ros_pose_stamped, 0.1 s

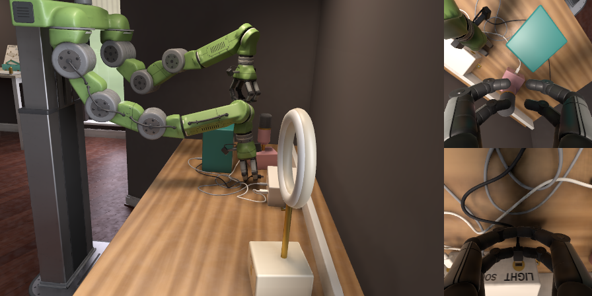R 676 -110 785, 21 0 -98, 1 100 0, 0, tips 18 -5 131, 18 4 131, -18 14 130, -18 -14 130. L 629 68 1033, 0 0 -100, -67 74 0, 21, tips 18 18 130, 18 -19 130, -18 -18 130, -18 18 130. Base. Camera 650 -1349 1292, -7 95 -30, 100 8 4
right_pose: {position: {x: 0.6764, y: -0.1101, z: 0.7846}, orientation: {x: 0.006, y: 0.995, z: -0.001, w: 0.103}}
right_gripper: {position: 0.0000}
right_thumb: {thumb_x: 0.0178, thumb_y: -0.0051, thumb_z: 0.1312}
right_index: {index_x: 0.0184, index_y: 0.0039, index_z: 0.1312}
right_middle: {middle_x: -0.0184, middle_y: 0.0137, middle_z: 0.1297}
right_ring: {ring_x: -0.0184, ring_y: -0.0142, ring_z: 0.1295}
left_pose: {position: {x: 0.6291, y: 0.0681, z: 1.0333}, orientation: {x: -0.362, y: 0.932, z: 0.001, w: 0.001}}
left_gripper: {position: 0.0213}
left_thumb: {thumb_x: 0.0182, thumb_y: 0.0185, thumb_z: 0.1304}
left_index: {index_x: 0.0184, index_y: -0.0188, index_z: 0.1304}
left_middle: {middle_x: -0.0184, middle_y: -0.0184, middle_z: 0.1302}
left_ring: {ring_x: -0.0184, ring_y: 0.0183, ring_z: 0.1303}
base: {forward: 0.0000, left: 0.0000, turn_left: 0.000}

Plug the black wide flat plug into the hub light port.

right_pose: {position: {x: 0.6787, y: -0.1093, z: 0.7836}, orientation: {x: 0.006, y: 0.995, z: -0.001, w: 0.103}}
right_gripper: {position: 0.0003}
right_thumb: {thumb_x: 0.0187, thumb_y: 0.0143, thumb_z: 0.1139}
right_index: {index_x: 0.0184, index_y: -0.0254, index_z: 0.1045}
right_middle: {middle_x: -0.0184, middle_y: -0.0133, middle_z: 0.1096}
right_ring: {ring_x: -0.0184, ring_y: 0.0128, ring_z: 0.1099}
left_pose: {position: {x: 0.6292, y: 0.0682, z: 1.0333}, orientation: {x: -0.363, y: 0.932, z: 0.001, w: 0.000}}
left_thumb: {thumb_x: 0.0182, thumb_y: 0.0193, thumb_z: 0.1299}
left_index: {index_x: 0.0184, index_y: -0.0195, index_z: 0.1306}
left_middle: {middle_x: -0.0184, middle_y: -0.0183, middle_z: 0.1302}
left_ring: {ring_x: -0.0184, ring_y: 0.0183, ring_z: 0.1301}
base: {forward: 0.0000, left: 0.0002, turn_left: 0.000}
